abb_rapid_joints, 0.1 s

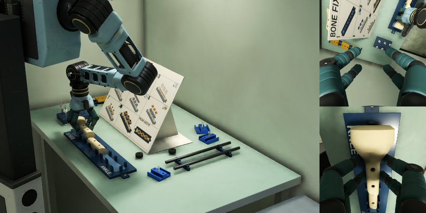R joints 37 11 -94 99 -145 87 -70, 244 38 50, 1 -2 -100, 95 -31 2, 24, tips 19 -20 130, 19 20 130, -19 18 130, -19 -18 130. L joints 125 37 -113 110 -65 80 -114, 423 120 401, 0 0 -100, -100 -1 0, 42, tips 19 29 131, 19 -29 131, -19 -29 131, -19 28 131. Torso joints 908. Base. Camera -822 -1246 795, 71 60 -37, 65 -76 0
T_ROB_R: MoveAbsJ [36.9,10.8,-94.1,98.7,-144.5,87.0,-70.1], vmax, fine, tool0;
T_ROB_R: g_MoveTo 23.6;
T_ROB_R: Set_thumb [19.0,-19.8,129.9];
T_ROB_R: Set_index [18.6,20.0,130.4];
T_ROB_R: Set_middle [-18.6,17.9,130.0];
T_ROB_R: Set_ring [-18.6,-17.6,129.9];
T_ROB_L: MoveAbsJ [124.9,37.5,-113.5,110.3,-64.8,80.4,-114.4], vmax, fine, tool0;
T_ROB_L: g_MoveTo 41.8;
T_ROB_L: Set_thumb [18.6,29.4,131.4];
T_ROB_L: Set_index [18.6,-28.7,131.0];
T_ROB_L: Set_middle [-18.6,-29.0,131.0];
T_ROB_L: Set_ring [-18.6,28.4,131.0];
Set_torso [908.4];
Set_base [0.0,0.0,0.0];

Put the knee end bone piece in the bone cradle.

T_ROB_R: MoveAbsJ [36.2,11.2,-94.2,98.1,-145.3,86.2,-70.5], vmax, fine, tool0;
T_ROB_R: g_MoveTo 8.7;
T_ROB_R: Set_thumb [19.3,0.3,121.8];
T_ROB_R: Set_index [17.6,-15.0,110.4];
T_ROB_R: Set_middle [-19.6,-13.0,113.1];
T_ROB_R: Set_ring [-19.6,12.5,113.9];
T_ROB_L: MoveAbsJ [125.0,37.4,-113.4,110.2,-64.7,80.5,-114.5], vmax, fine, tool0;
T_ROB_L: g_MoveTo 41.6;
T_ROB_L: Set_index [18.6,-28.8,130.9];
T_ROB_L: Set_middle [-18.6,-28.3,130.4];
T_ROB_L: Set_ring [-18.6,28.5,130.8];
Set_base [-0.1,0.0,0.0];
